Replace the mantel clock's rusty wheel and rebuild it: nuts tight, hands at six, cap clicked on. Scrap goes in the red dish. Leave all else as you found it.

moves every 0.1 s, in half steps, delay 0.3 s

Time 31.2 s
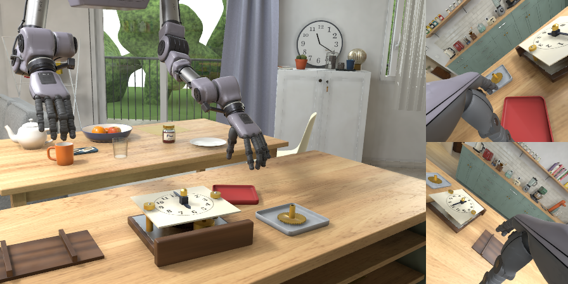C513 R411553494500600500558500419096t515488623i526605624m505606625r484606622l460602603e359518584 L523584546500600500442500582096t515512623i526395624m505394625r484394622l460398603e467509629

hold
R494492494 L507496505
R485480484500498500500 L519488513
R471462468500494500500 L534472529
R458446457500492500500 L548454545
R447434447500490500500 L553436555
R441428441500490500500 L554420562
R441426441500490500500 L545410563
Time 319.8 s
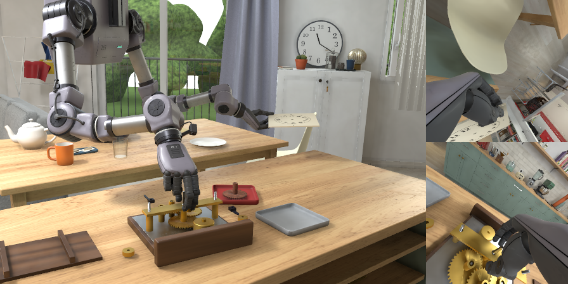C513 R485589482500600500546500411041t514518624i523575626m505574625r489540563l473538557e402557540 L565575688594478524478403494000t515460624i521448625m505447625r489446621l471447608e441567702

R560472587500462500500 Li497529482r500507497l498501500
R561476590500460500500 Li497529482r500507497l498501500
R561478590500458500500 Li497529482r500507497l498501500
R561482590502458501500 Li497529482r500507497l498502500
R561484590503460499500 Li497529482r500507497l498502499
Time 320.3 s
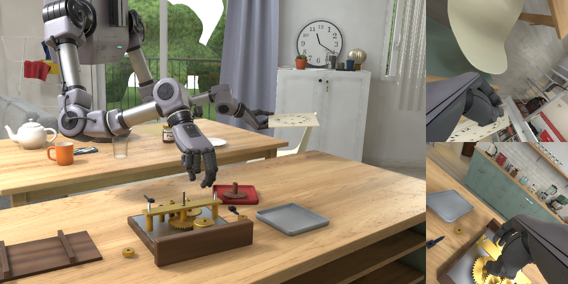C513 R497581499500600500568500427040t515519624i523575626m505574625r489540566l473538559e411560550 L565575688594478524478403494000t515460624i521448625m505447625r489446621l471447608e441567702

R565484591501458498500 Li497529482r500507497l498502499
R563484591500458500500 Li497529482r500507497l498501500
R563486592500458500500 Li497529482r500507497l498500500
R563486592502460501500 Li497529482r500507497l498501500
R563486592502458501500 Li497529482r500507497l498501500
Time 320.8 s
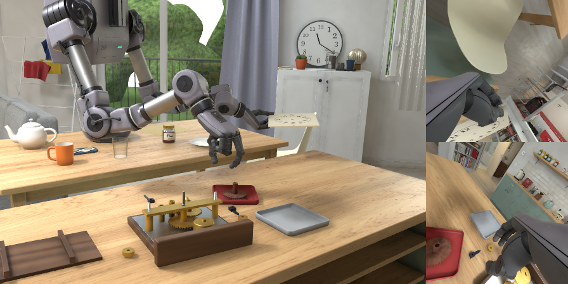C513 R513576523500600499590500456040t515519624i523575626m505574625r489540566l473538559e425560565 L565575688594478524478403494000t515460624i521448625m505447625r489446621l471447607e441567702

R561488590501460498500 Li497529482r500507497l498501500
R563488591501458498500 Li497529482r500507497l498501500
R563490592502458501500 Li497529482r500507497l498502500
R563488592500458500500 Li497529482r500507497l498502500
R561488590501460498500 Li497529482r500507497l498502499
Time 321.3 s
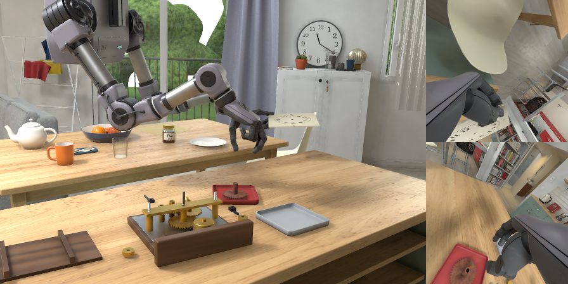C513 R529573546500600500600500491040t515519624i523575626m505574625r489540566l473538559e438555578 L565575688594478524478403494000t515460624i521448625m505447625r489446621l471447608e441567702

R561488590501460498500 Li497529482r500507497l498502499
R561490590502460501500 Li497529482r500507497l498501500
R563490591500458500500 Li497529482r500507497l498500500
R561490590501460498500 Li497529482r500507497l498501500
R557490584501462498500 Li497529482r500507497l498501500
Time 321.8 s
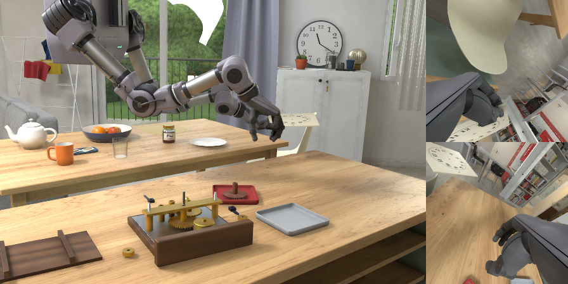C513 R544570570500600500596500528040t515519624i523575626m505574625r489540566l473538559e452543587 L565575688594478524478403494000t515460624i521448625m505447625r489447621l471447607e441567702

R547492570500468500500 Li497529482r500507497l498501500
R537494551500476500500 Li497529482r500507497l498502500
R522498529501486498500 Li497529482r500507497l498502499
R509500512 Li497529482r500507497l498502499
Li497529482r500507497l498501500
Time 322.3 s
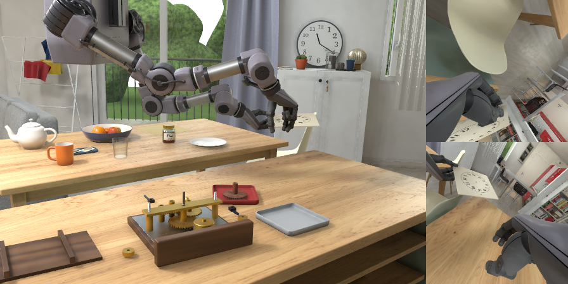C513 R559568591499600499582501558040t515519624i523575626m505574625r489540566l473538559e464526591 L565575688594478524478403494000t515460624i521448625m505447625r489446621l471447608e441567702

Li497529482r500507497l498500500
Li497529482r500507497l498501500
Li497529482r500507497l498501500 B500500496
Li497529482r500507497l498501500 B500499489
Li497529482r500507497l498501500 B499498479
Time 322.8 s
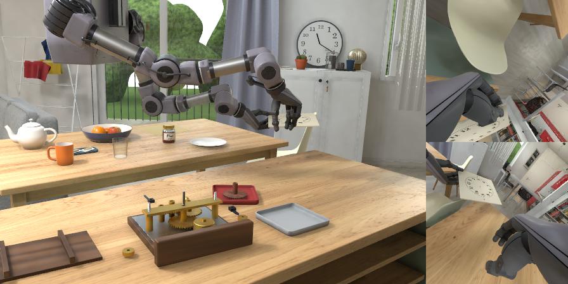C513 R560568593500600500579500561040t515519624i523575626m505574625r489540566l473538559e464524591 L565575688594478524478403494000t515460624i521448625m505447625r489446621l471447608e441567702

Li497529482r500507497l498502500 B499497469
Li497529482r500507497l498502500 B498497459
Li497529482r500507497l498502499 B498496451
Li497529482r500507497l498502499 B497495442
Li497529482r500507497l498502500 B497494435
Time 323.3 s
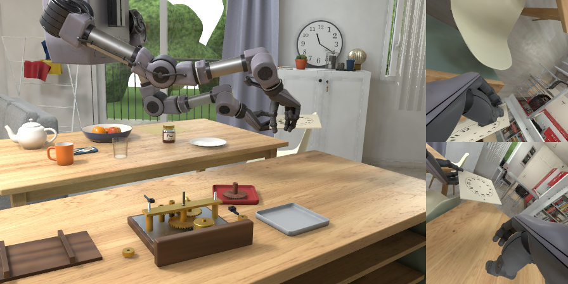C513 R556568581500600500583500556040t515519624i523575626m505574625r489540566l473538559e459524584 L567575675596478518478403496000t515460624i521448625m505447625r489446621l471447608e445567697

Li497529482r500507497l498501500 B497494429
Li497529482r500507497l498501500 B497494423
Li497529482r500507497l498502499 B496494421
Li497529482r500507497l498501500 B496493418
Li497529482r500507497l498501500 B496493414
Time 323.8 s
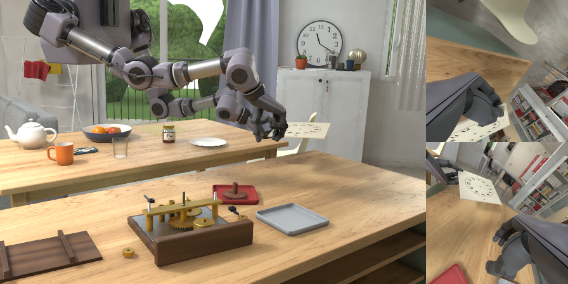C513 R536568544500600500593500536040t515519624i523575626m505574625r489540566l473538559e441524567 L568575633597478496478403501000t515460624i521448625m505447625r489446621l471447608e455567681

Li497529482r500507497l498501500 B496493415
Li497529482m500513493r500507497l498502499 B496493413
R499500502 Li497529482r500507497l498502499 B496493417
Li497529482r500507497l498501500 B497493420
Li497529482r500507497l498500500 B497493422
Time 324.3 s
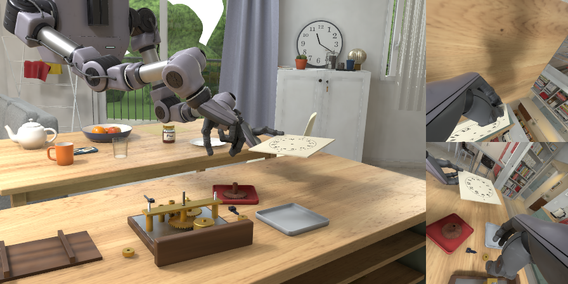C513 R498568502500600500600500506040t515519624i523575626m505574625r489540566l473538559e414524553 L554575578592478467479403507000t515460624i521448625m505447625r489446621l471447608e460567657

Li497529482r500507497l498501500 B497494430
Li497529482r500507497l498501500 B497495435
Li497529482r500507497l498501500 B497495441
Li497529482r500507497l498501500 B498496450
Li497529482r500507497l498502500 B498496459
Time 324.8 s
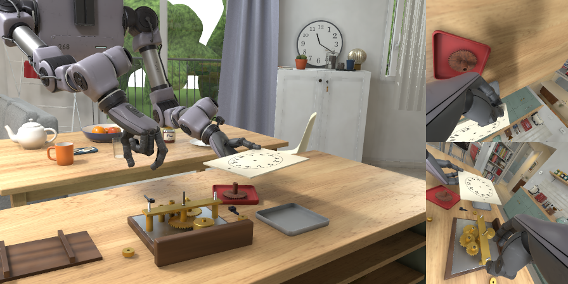C513 R453567476500600500598500479040t515519624i523575626m505574625r489540566l473538559e387524548 L528575534580478444482403513000t515460624i521448625m505447625r489446621l471446608e460567636

Li497529482r500507497l498502500 B499497468
Li497529482r500507497l498502500 B499498478
Li497529482r500507497l498502499 B500499488
Li497529482r500507497l498502499
Li497529482r500507497l498502499
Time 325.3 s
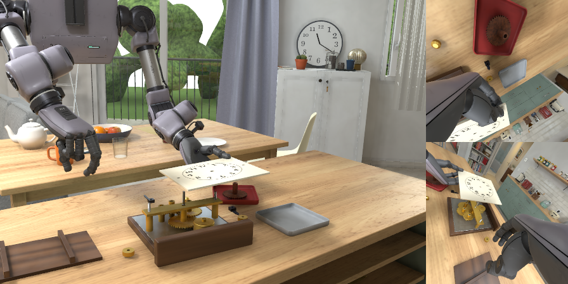C513 R426568467500600500593500464040t515519624i523575626m505574625r489540566l473538559e373524548 L508575513570478432484403515000t515460624i521448625m505447625r489446621l471447608e457567625

Li497529482r500507497l498501500
Li497529482r500507497l498501500
Li497529482r500507497l498501500
Li497529482r500507497l498501500
Li497529482r500507497l498501500
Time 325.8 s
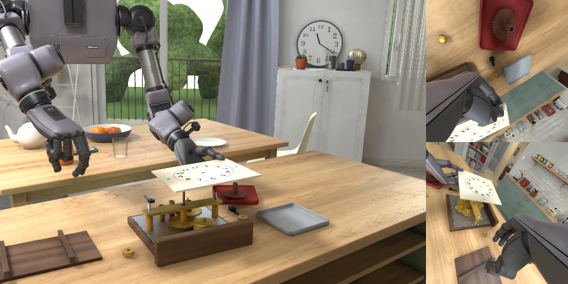C513 R423568467500600500593500463040t515519624i523575626m505574625r489540566l473538559e373524548 L507575511569478431484403516000t515460624i521448625m505447625r489446621l471447608e457567625

Li497529482r500507497l498501500
Li497529482r500507497l498502500
Li497529482r500507497l498502499
L498500499i497529482r500507497l498502499
L487500500499498502500i497529482r500507497l498502500
L475500499499498504500i497529482r500507497l498500500
L461504497500496506500i497529482r500507497l498501500
L453510496501492509500i497529482r500507497l498502499
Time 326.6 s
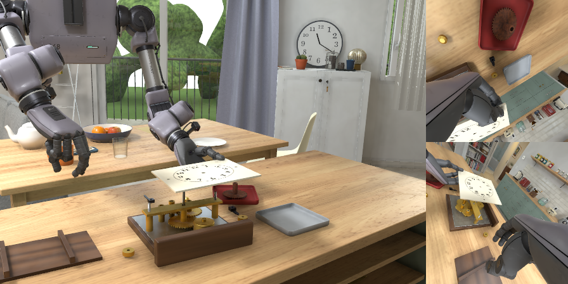C513 R423568467500600500593500463040t515519624i523575626m505574625r489540566l473538559e373524548 L507575511569478431484403515000t515460624i521448625m505447625r489446621l471447607e456567625

L450514497502490511500i497529482r500507497l498501500
L455518497502490511500i497529482r500507497l498501500
L469522497501494509500i497529482r500507497l498501500
L482524498500496506500i497529482r500507497l498502500
L494516500i497529482r500507497l498502500
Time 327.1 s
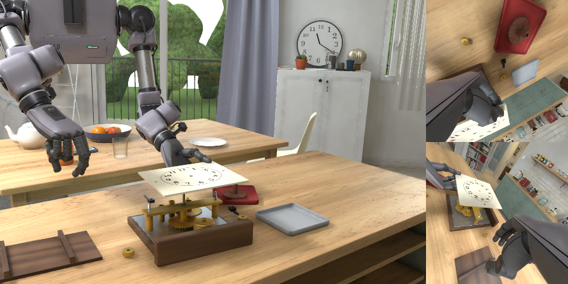C513 R423568466500600500593500463040t515519624i523575626m505574625r489540566l473538559e373524548 L496578511574484435490401513000t515460624i521448625m505447625r489446621l471447608e444568621

Li497529482r500507497l498502500
Li497529482r500507497l498502499
Li497529482r500507497l498502499
Li497529482r500507497l498502499
Li497529482r500507497l498501500
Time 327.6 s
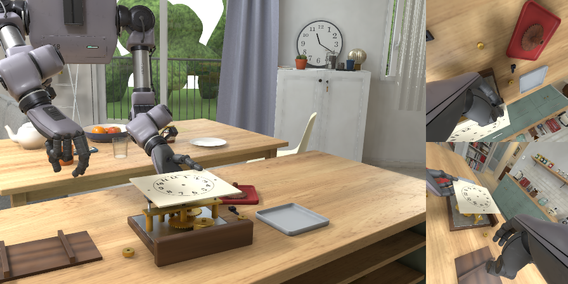C513 R423568467500600500593500463040t515519624i523575626m505574625r489540566l473538559e373524548 L493582510576487437493401511000t515460624i521448625m505447625r489446621l471447608e441568620

L500500500i497529482r500507497l498501500
L500504500i497529482r500507497l498501500
L500508500i497529482l498502500
L501510498i497529482r500507497l498502500
L501510498i497529482l498502499
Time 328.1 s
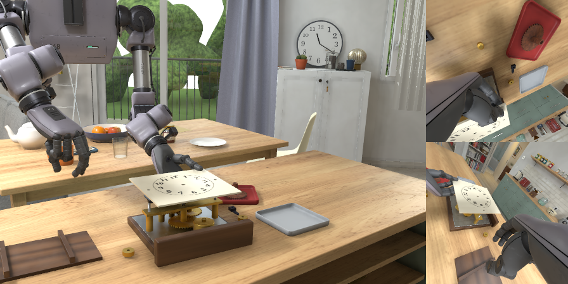C513 R423568467500600500593500463040t515519624i523575626m505574625r489540566l473538559e373524548 L493582510576487437493401511000t515460624i521448625m505447625r489446621l471447608e442568621

L501512498i497529482l498502499
L500512500i497529482l498502499
L500512500i497529482r500507497l498501500
L500510500i497529482l498501500
L500510500i497529482l498501500
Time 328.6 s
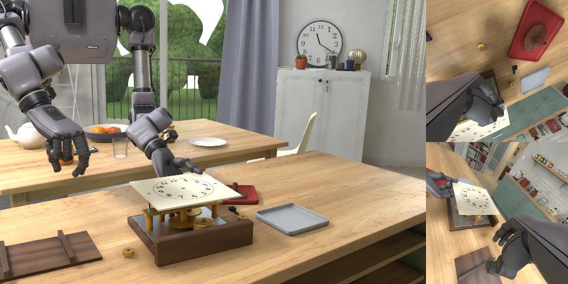C513 R423568467500600500593500463040t515519624i523575626m505574625r489540566l473538559e373524548 L493585510576487437493401511000t515460624i521448625m505447625r489446621l471447607e441568621

L500508500i497529482l498501500
Li497529482l498501500
Li497529482l498502500
Li497529482l498502500
Li497529482l498502499
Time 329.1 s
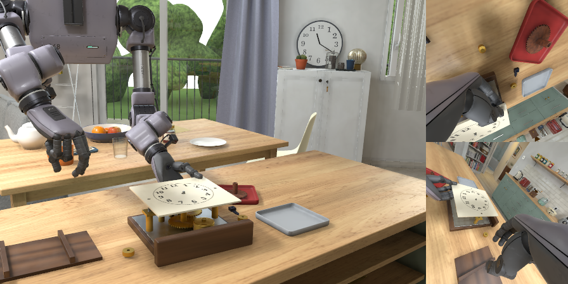C513 R423568467500600500593500463040t515519624i523575626m505574625r489540566l473538559e373524548 L493588510576487437493401511000t515460624i521448625m505447625r489446621l471446608e441568621

Li497529482l498502499
L502500501498502499500i497529482l498502499
Li497529482l498501500
L502500501497502501500i497529482l498501500
Li497529482l498501500
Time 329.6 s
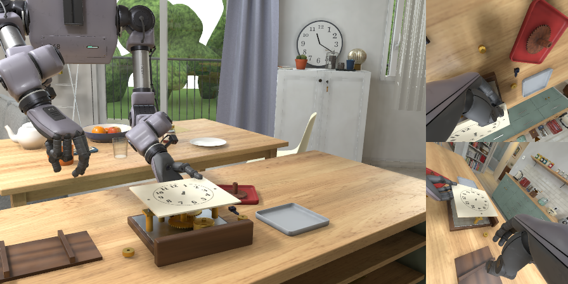C513 R423568467500600500593500463040t515519624i523575626m505574625r489540566l473538559e373524548 L493588510576487437493401511000t515460624i521448625m505447625r489446621l471447607e441569621

Li497529482l498501500
L501500498498500499500i497529482l498501500
Li497529482l498501500
Li497529482l498502500
Li497529482l498502500
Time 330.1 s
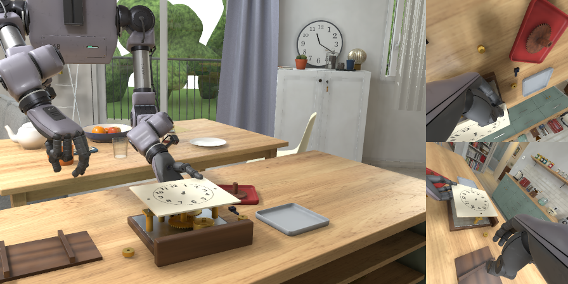C513 R423568467500600500593500463040t515519624i523575626m505574625r489540566l473538559e373524548 L493588510575487436493401512000t515460624i521448625m505447625r489446621l471446608e442569621

Li497529482l498502499
L498502499499500502500i497529482l498502499
L498506499i497529482l498502499
L500508500i497529482l498501500
L500510500i497529482l498500500
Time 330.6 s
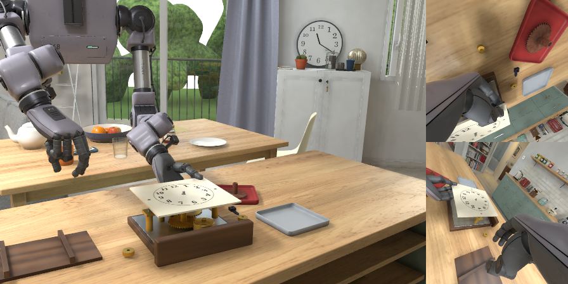C513 R423568467500600500593500463040t515519624i523575626m505574625r489540566l473538559e373524548 L493588510575487436493401512000t515460624i521448625m505447625r489446621l471447608e442569621

L500510500i497529482l498501500
L500512500i497529482l498501500
L500510500i497529482l498501500
L500510500i497529482l498501500
L500510500i497529482l498502500
